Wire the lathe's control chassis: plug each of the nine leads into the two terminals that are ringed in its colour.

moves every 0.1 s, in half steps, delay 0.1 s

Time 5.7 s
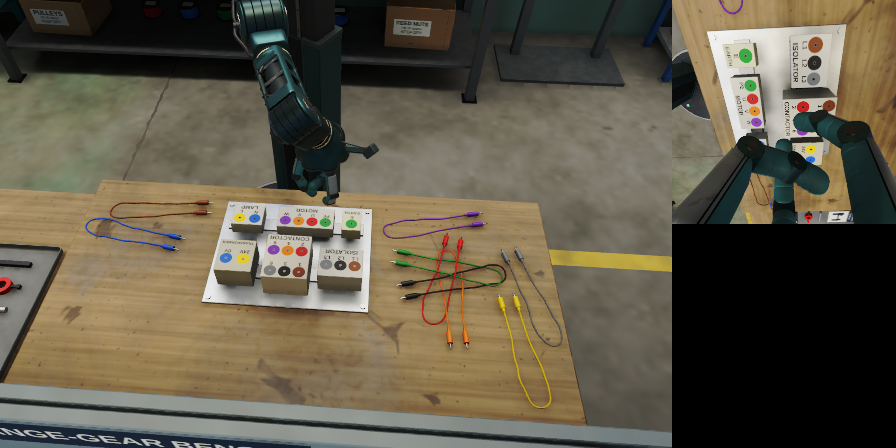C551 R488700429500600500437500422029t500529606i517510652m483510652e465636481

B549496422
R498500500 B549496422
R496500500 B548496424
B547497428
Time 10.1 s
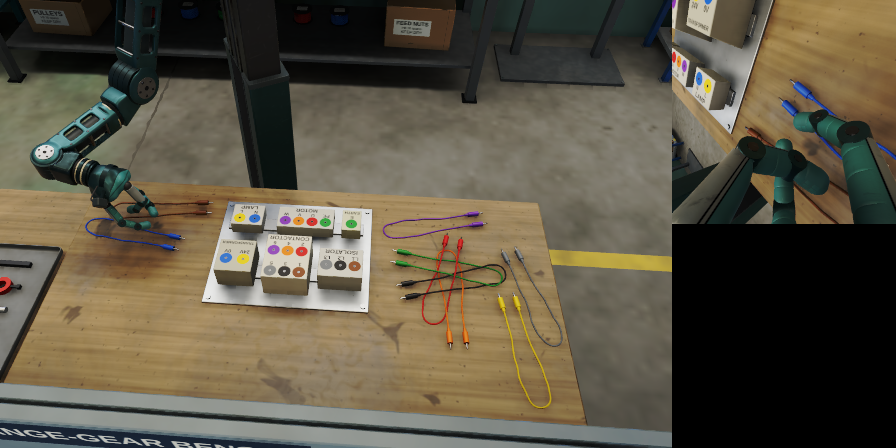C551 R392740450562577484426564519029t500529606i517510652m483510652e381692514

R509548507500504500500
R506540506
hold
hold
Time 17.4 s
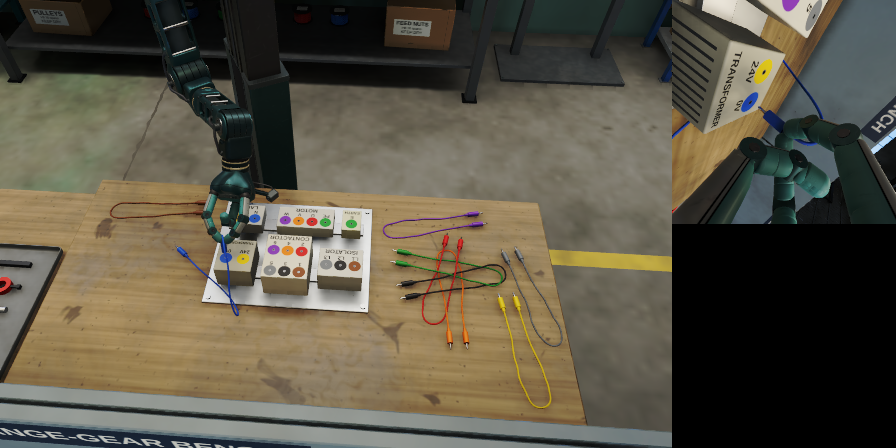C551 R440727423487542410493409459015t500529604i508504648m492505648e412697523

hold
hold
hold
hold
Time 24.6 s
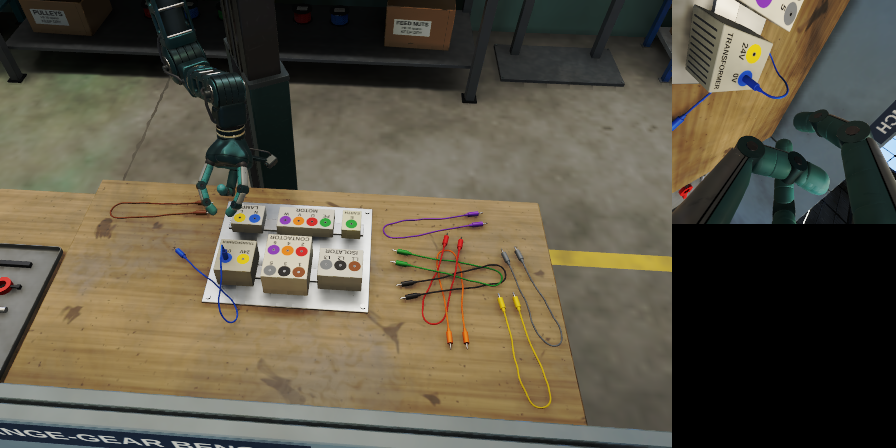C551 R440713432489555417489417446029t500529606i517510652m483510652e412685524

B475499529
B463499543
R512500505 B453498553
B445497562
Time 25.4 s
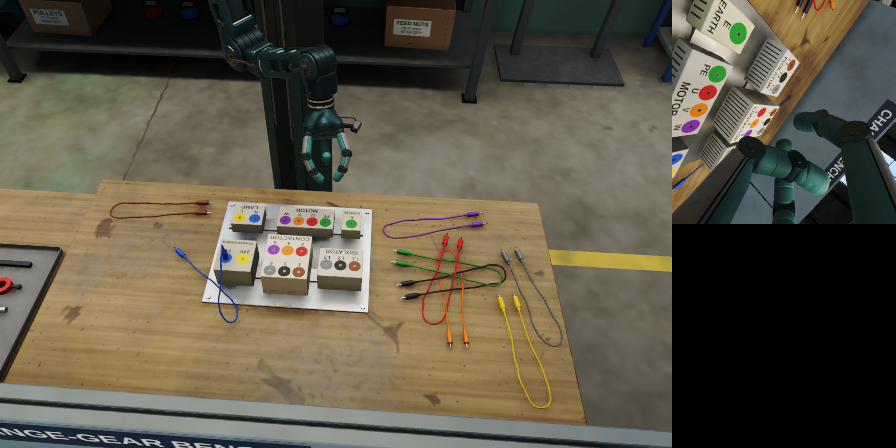C551 R501713459512555418504417445029t500529606i517510652m483510652e448685540

B436495572
B442496564
B449497556
R494498498 B459498545
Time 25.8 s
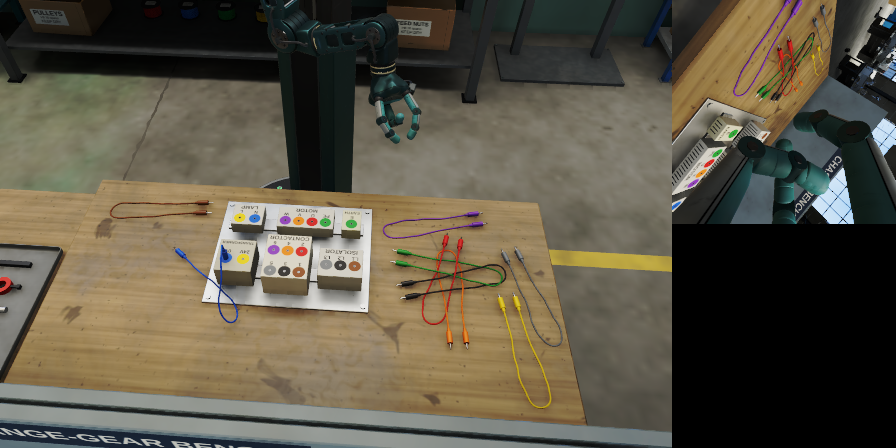C551 R543713492529555422516417447029t500529606i517510652m483510652e474685559

B469498534
R494500494 B481499521
B493499509
R493500492 B503499506
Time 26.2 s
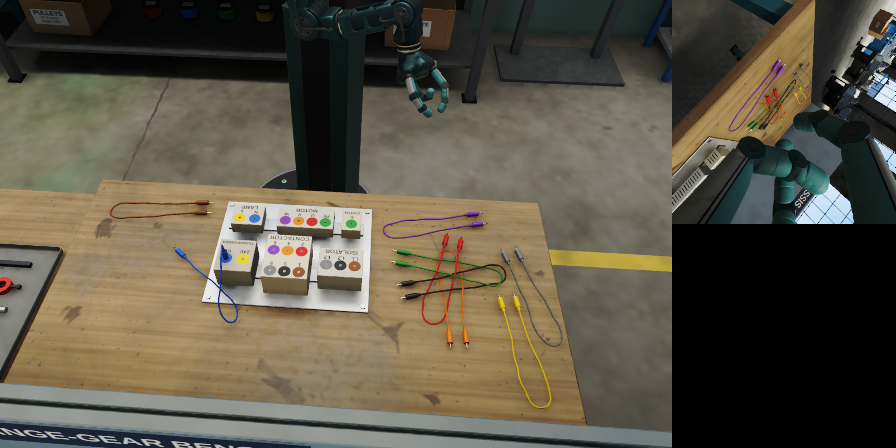C551 R561713512537555425522417449029t500529606i517510652m483510652e485685571

R493500492 B511499515
B518500528
R500500500 B524500540
B530501549
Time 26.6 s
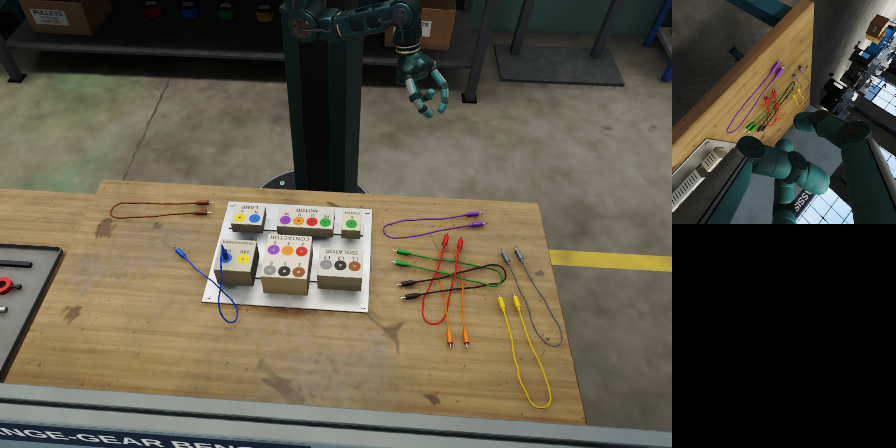C551 R560713511540555427523417450029t500529606i517510652m483510652e483685568

B536501557
B541502565
B546503572
R500500498 B550504578
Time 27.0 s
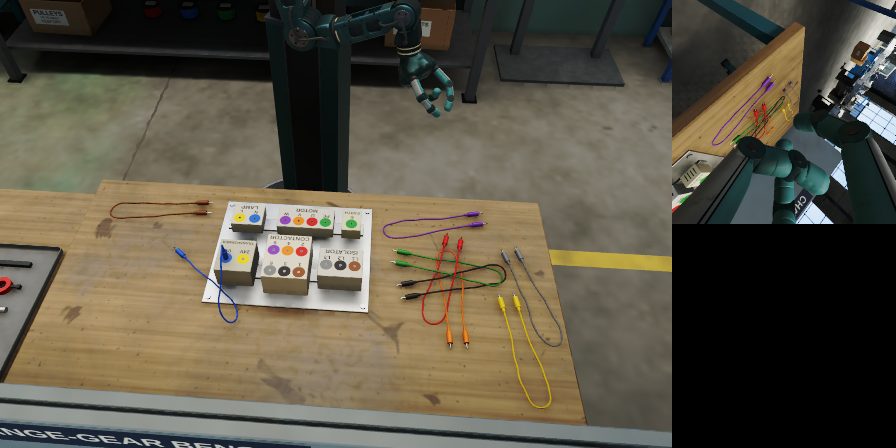C551 R565713512550555433530417454029t500529606i517510652m483510652e480685557

B553504581
B556505584
B557505586
B558505587
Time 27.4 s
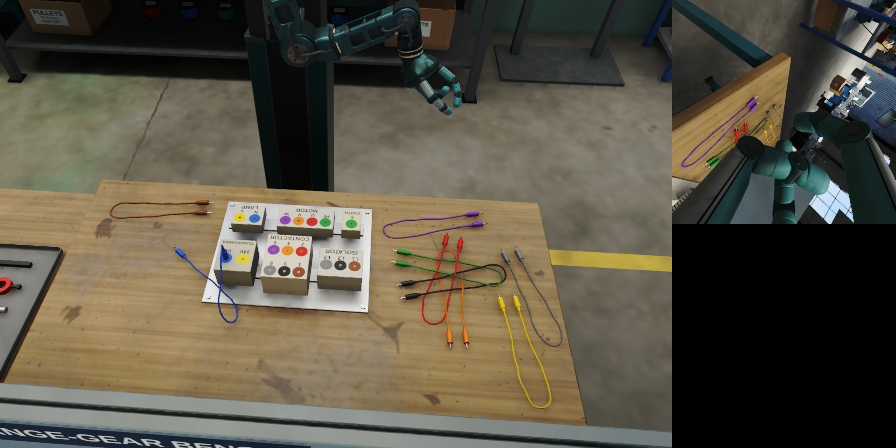C551 R571713514564555446540417462029t500529606i517510652m483510652e479685539

B558505585
R502502500 B557505584
B555505579
B552505575
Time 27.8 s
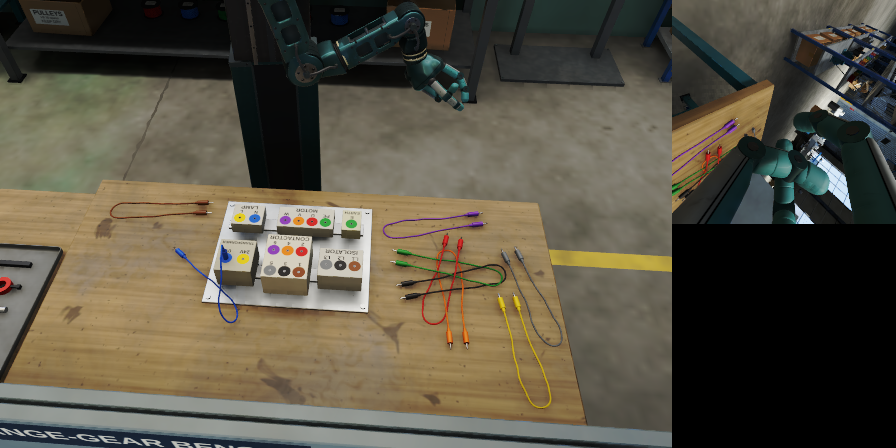C551 R578713518575555464548417473029t500529606i517510652m483510652e482685520

B548504568
B544504561
B540503554
B534503547
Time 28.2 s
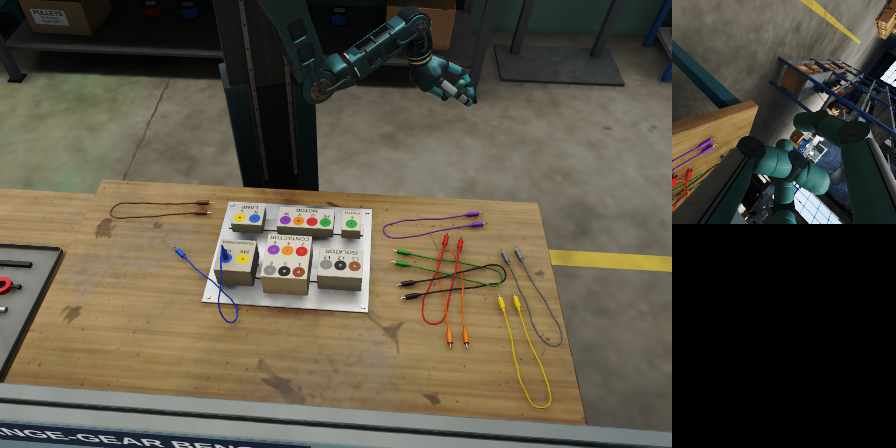C551 R582713523581556480553417483029t500529606i517510652m483510652e488685504

R500500500 B527502537
B521502528
B514502518
R498498502 B507502510
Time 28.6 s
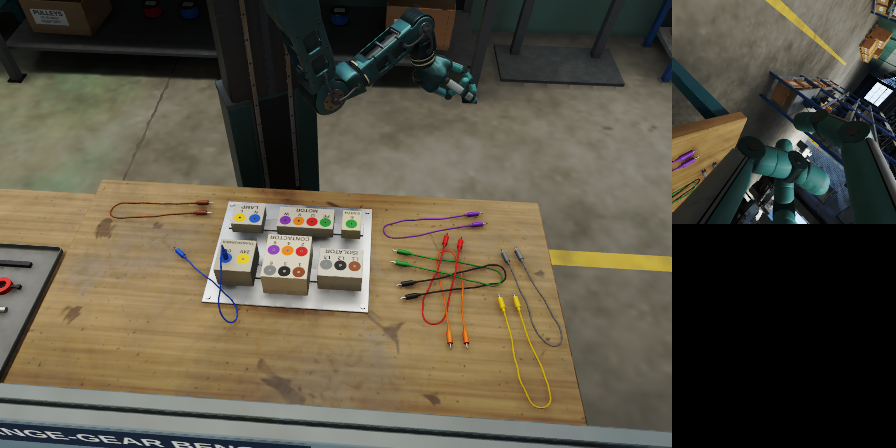C551 R585713525583556490555417490029t500529606i517510652m483510652e493685495

R498498500
hold
hold
hold
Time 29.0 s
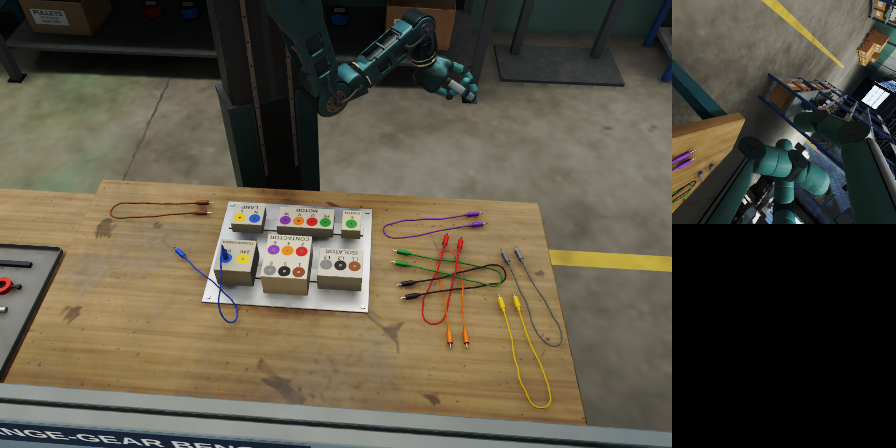C551 R585713525583556491555417491029t500529606i517510652m483510652e494685494

hold
hold
hold
hold
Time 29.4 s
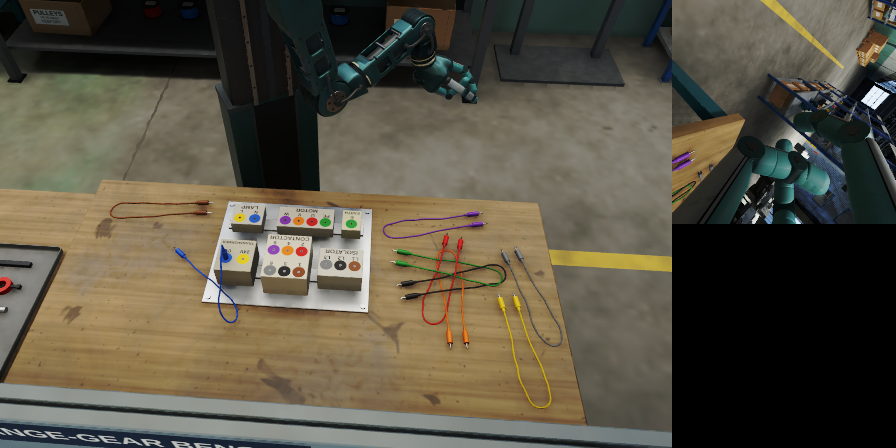C551 R585713526583556492555417491029t500529606i517510652m483510652e494685494

R493500482498502500500 B500500500
R487502461496504500500
R479502429492506503500
R471502404488508503500
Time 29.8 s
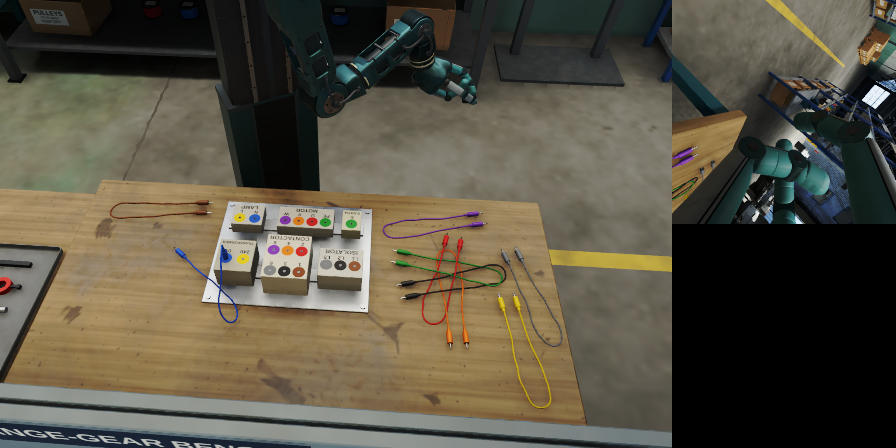C551 R584713522583556490555417491029t500529606i517510652m483510652e492686493

R466504388484510505500
R464504384482512505500
R464504380480514507500
R464506380478514507500
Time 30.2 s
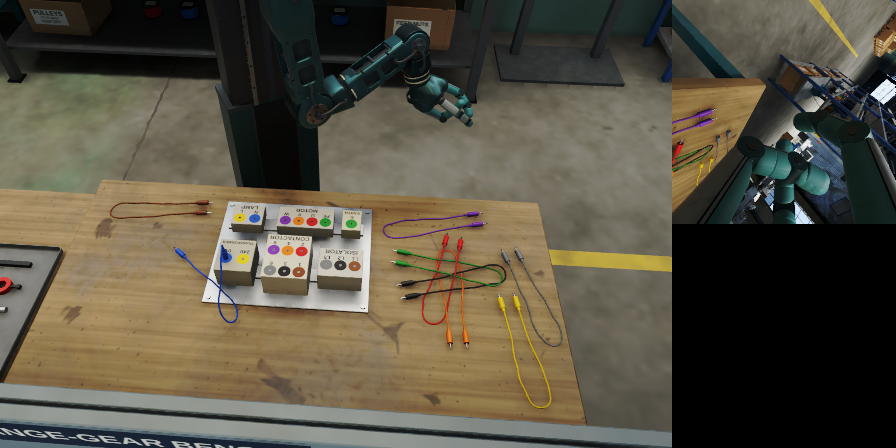C551 R578714500580556479557418496029t500529606i517510652m483510652e484687486

R464504382478514507500
R462504382478514507500
R458504383478514507500
R454504385478514507500
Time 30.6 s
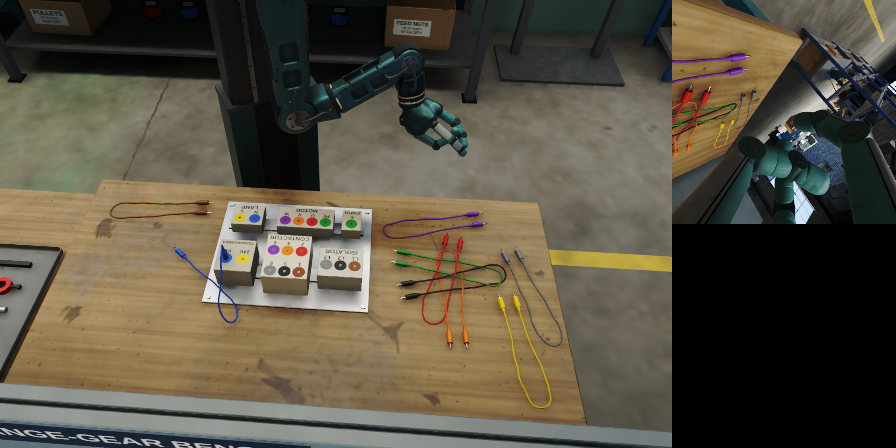C551 R570715474574556464561421502029t500529606i517510652m483510652e476688483

R452504387476514508500
R450504387475512510500
R448504389475512514500
R446502389475512518500
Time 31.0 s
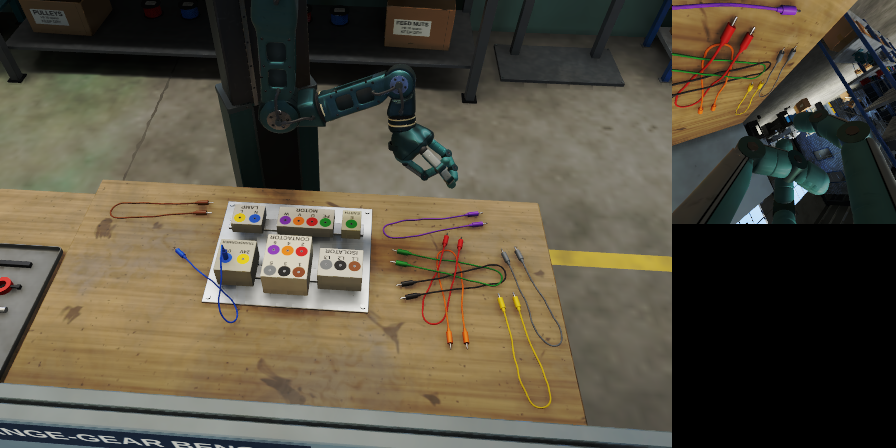C551 R560716449567553448566426509029t500529606i517510652m483510652e469687483

R442502392475512522500
R435502394476512528500
R423502403480514531500
R416500414482514535500
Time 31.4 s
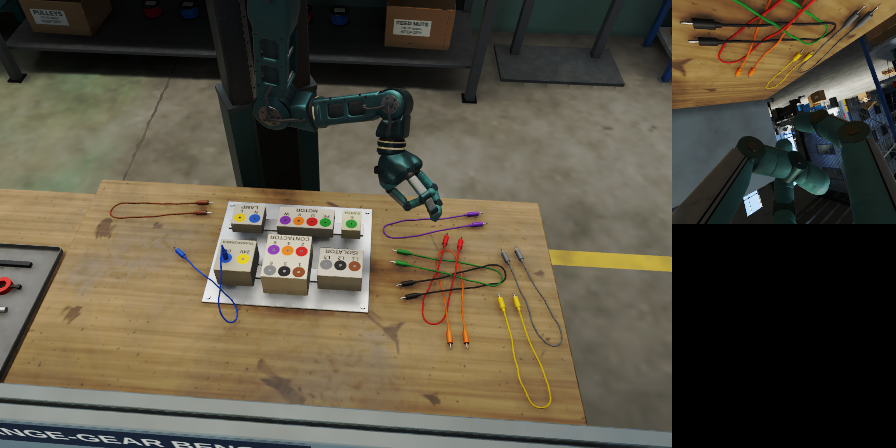C551 R547716426554553435578439515029t500529606i517510652m483510652e468687486

R405500426489514539500
R397498437493516543500
R390498449497518542500
R387498460501518542500
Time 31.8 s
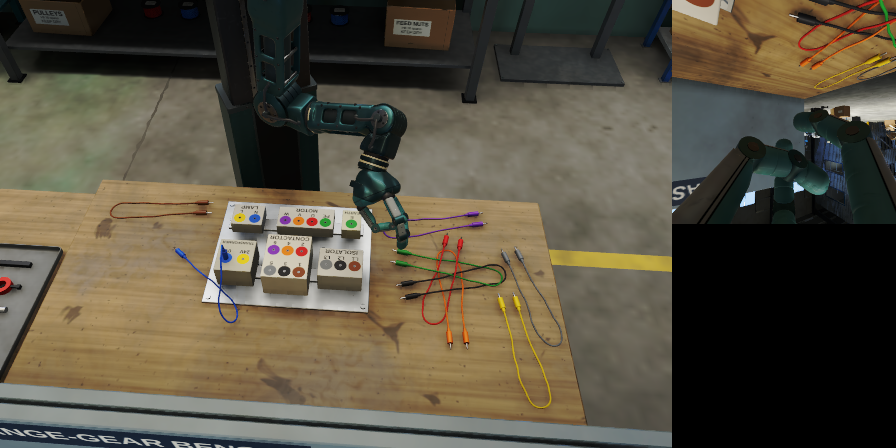C551 R527716409532559426593464511029t500529606i517510652m483510652e469687488

R382498472507520544500
R381498484513522541500
R379500496517524539500
R378500504521524537500
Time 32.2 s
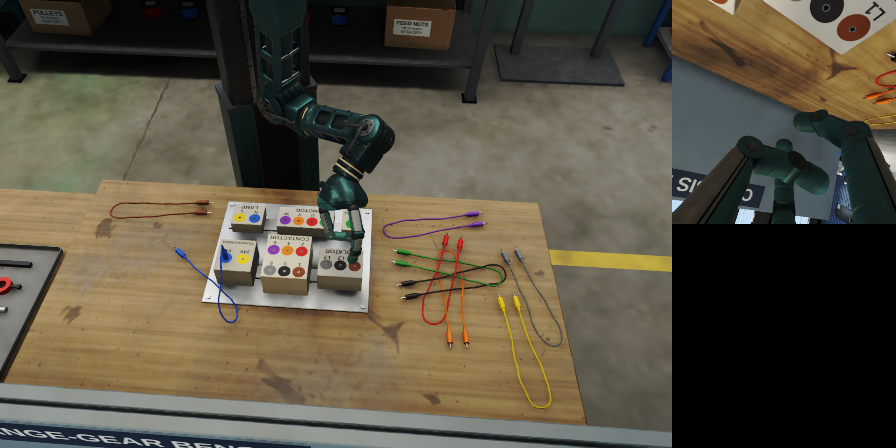C551 R501716403503567426600493497029t500529606i517510652m483510652e470687490

R381500512525526536500
R379498518528528534500
R381498522532530530500
R382498526534532528500
